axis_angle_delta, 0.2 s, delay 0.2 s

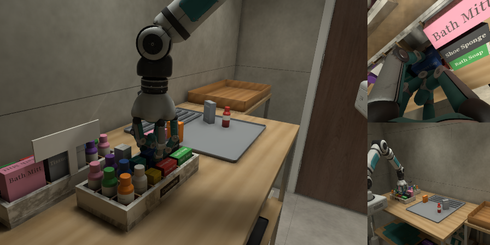R 629 200 83, 0 0 -100, -99 16 0, 25, tips 0 -24 147, -21 7 91, 11 15 147, -11 15 147, 14 4 118. Base. Camera 377 707 354, 32 -89 -32, -94 -35 5

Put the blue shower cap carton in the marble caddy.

position: -0.1 0.0 -0.3; rotation: 0.27 -0.95 -0.13 0.1; gripper: 3.1; thumb: 0.0 -0.5 -0.1; index: 0.0 -0.1 0.2; middle: 0.2 0.3 0.0; ring: -0.2 0.3 0.0; little: 0.3 0.1 -0.4
